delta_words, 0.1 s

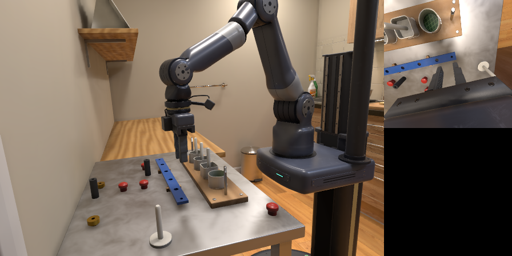R -40 203 618, 0 100 0, 35 1 -94, 27. Base. Camera 342, -1 20 98, 100 6 0

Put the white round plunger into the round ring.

R left 17 down 10 near 56 ccw 2 B500500500
